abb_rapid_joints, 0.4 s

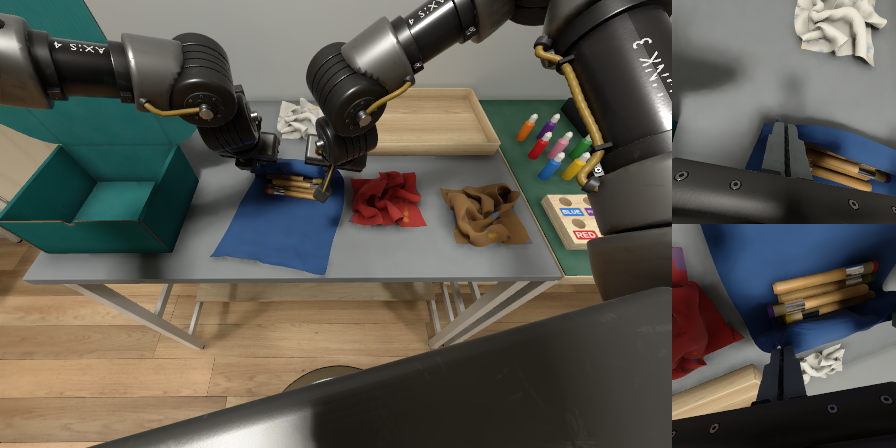R joints 114 11 -123 116 -62 -25 31, 571 -115 81, 58 0 -82, 26 95 18, 2. L joints 107 6 -114 95 -59 -18 -22, 630 32 81, 55 -10 -83, -31 -95 -9, 2. Torso joints 629. Base. Head -14 55. Camera 120 -17 514, 56 -14 -82, -24 -97 0
T_ROB_R: MoveAbsJ [114.1,10.7,-122.9,115.9,-62.3,-24.7,30.7], vmax, fine, tool0;
T_ROB_R: g_MoveTo 2.3;
T_ROB_L: MoveAbsJ [106.6,6.2,-114.1,95.0,-59.3,-18.4,-21.6], vmax, fine, tool0;
T_ROB_L: g_MoveTo 2.3;
Set_torso [629.0];
Set_base [0.0,0.0,0.0];
Set_head [-13.9,55.1];

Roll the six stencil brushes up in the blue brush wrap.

T_ROB_R: MoveAbsJ [112.4,2.9,-125.2,119.8,-68.7,-29.9,42.7], vmax, fine, tool0;
T_ROB_R: g_MoveTo 3.8;
T_ROB_L: MoveAbsJ [105.0,9.0,-116.2,105.5,-57.5,-28.9,-15.0], vmax, fine, tool0;
T_ROB_L: g_MoveTo 3.7;
